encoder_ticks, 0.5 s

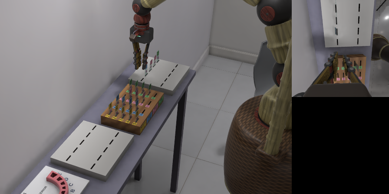R joints -2 27 28 75 0 50 74, 688 20 139, -1 0 -100, -95 -30 1, 16. Torso joints 282. Base. Camera -365 1246 1083, 52 -63 -57, -76 -65 3
2029,2359,2366,2899,2047,2616,2895,16,282,0,0,2048

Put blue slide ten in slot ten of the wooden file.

2105,2432,2340,2824,2044,2642,2825,16,282,0,0,2048
